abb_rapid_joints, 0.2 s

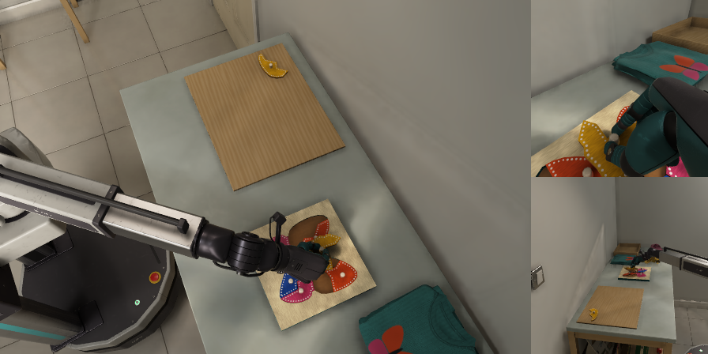R joints 49 89 183 26 -42 22, 660 -547 72, 60 25 -76, 37 -93 -1, 0, tips 15 36 122, 17 59 122, 7 34 78, -8 30 71, -18 31 64. Torso joints 526. Camera 423 -742 1037, 21 41 -89, 86 -52 -3
MoveAbsJ [48.5,89.0,182.9,25.5,-41.6,22.1], vmax, fine, tool0;
g_MoveTo 0.0;
Set_thumb [15.3,35.9,121.7];
Set_index [16.7,59.4,121.7];
Set_middle [6.7,33.9,78.4];
Set_ring [-8.0,29.7,71.4];
Set_little [-17.6,30.9,64.2];
Set_torso [526.5];

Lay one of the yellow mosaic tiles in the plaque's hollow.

MoveAbsJ [52.0,88.4,199.6,30.5,-43.4,15.2], vmax, fine, tool0;
Set_thumb [15.2,39.5,120.6];
Set_index [16.7,56.1,121.2];
Set_middle [6.6,33.6,78.9];
Set_ring [-8.2,29.6,70.7];
Set_little [-17.0,30.9,65.2];
